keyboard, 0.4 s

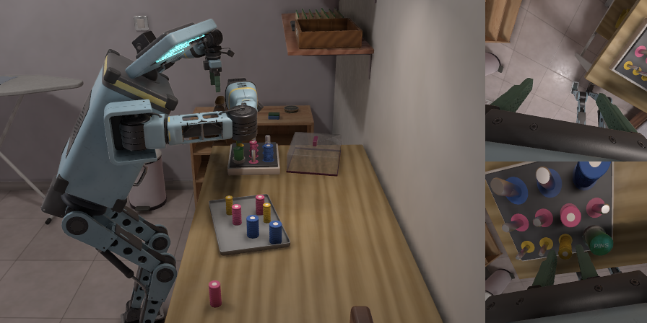R -37 716 1756, 0 100 1, 1 1 -100, 34. L -140 584 2054, 1 100 0, 24 0 -97, 110. Base. Camera 828, -1 42 91, 100 3 0

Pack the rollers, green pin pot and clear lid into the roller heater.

R> a5 r23 s79 z17
